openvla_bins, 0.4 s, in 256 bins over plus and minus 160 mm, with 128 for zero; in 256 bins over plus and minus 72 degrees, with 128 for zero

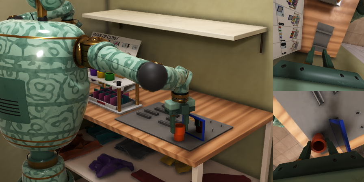R 167 148 1493, 1 94 33, 91 -14 38, 46. L -372 -238 2097, 1 95 32, -73 22 -65, 27. Base. Camera 685, -1 -94 -33

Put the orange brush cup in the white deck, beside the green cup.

126 119 127 128 128 128 83 128 128 128 128 128 128 62 128 128 128
